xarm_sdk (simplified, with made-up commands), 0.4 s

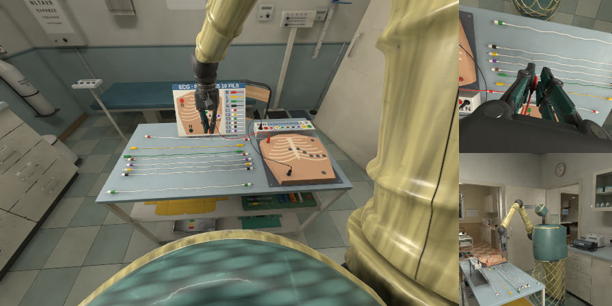R 642 0 1069, -11 3 -99, 22 98 0, 14. Base. Head -8 47. Camera 130 -11 1455, 68 -9 -73, -14 -99 0
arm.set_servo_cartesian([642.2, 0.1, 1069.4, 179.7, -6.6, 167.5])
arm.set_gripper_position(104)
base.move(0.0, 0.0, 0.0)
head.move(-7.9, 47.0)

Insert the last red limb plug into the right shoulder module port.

arm.set_servo_cartesian([670.8, -66.2, 1066.3, 180.4, 10.8, 193.3])
arm.set_gripper_position(0)
